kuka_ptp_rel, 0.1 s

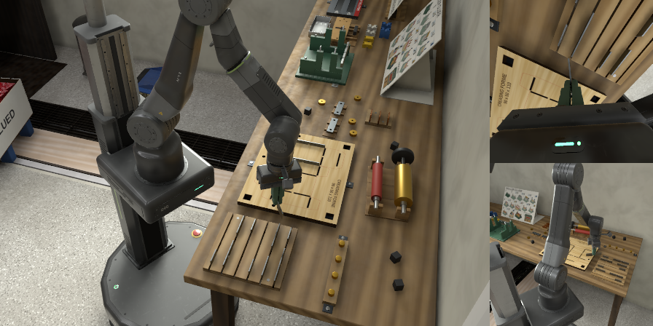R joints -30 32 106 0 43 57, 429 137 60, 0 0 -100, -46 -89 0, 2. Torso joints 474. Base. Camera 1048 -541 1039, -55 49 -68, 67 74 0

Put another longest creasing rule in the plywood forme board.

PTP_REL {A1 -2.22, A2 0.05, A3 -0.05, A4 -0.20, A5 0.07, A6 -1.70}
GRIP(0.1)
